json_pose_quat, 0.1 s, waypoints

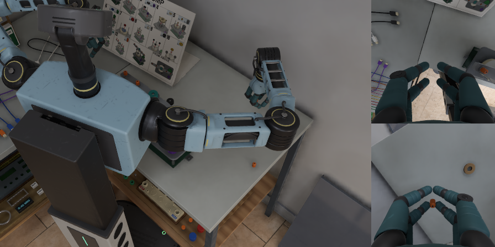R 485 -373 101, 1 -1 -100, -73 68 -1, 0, tips 19 -9 129, 19 7 129, -19 11 131, -19 -13 131. L 346 211 260, 0 0 -100, 0 -100 0, 14, tips 19 15 131, 19 -15 131, -19 -15 131, -19 15 131. Base. Camera -469 -499 1230, 54 24 -81, 40 -92 0
{"right": {"position": [0.485, -0.373, 0.101], "rotation": [0.004, -0.398, 0.917, -0.005], "gripper": 0.000, "thumb": [0.019, -0.009, 0.129], "index": [0.019, 0.007, 0.129], "middle": [-0.019, 0.011, 0.131], "ring": [-0.019, -0.013, 0.131]}, "left": {"position": [0.346, 0.211, 0.260], "rotation": [0.001, -1.000, 0.002, 0.002], "gripper": 0.014, "thumb": [0.019, 0.015, 0.131], "index": [0.019, -0.015, 0.131], "middle": [-0.019, -0.015, 0.131], "ring": [-0.019, 0.015, 0.131]}, "base": [0.000, 0.000, 0.000]}

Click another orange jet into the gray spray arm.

{"right": {"position": [0.442, -0.272, 0.151], "rotation": [0.000, -0.675, 0.738, 0.000], "thumb": [0.018, 0.015, 0.115], "index": [0.019, -0.026, 0.104], "middle": [-0.019, -0.029, 0.102], "ring": [-0.019, 0.026, 0.103]}, "left": {"rotation": [-0.001, -1.000, 0.003, 0.004], "gripper": 0.013}}
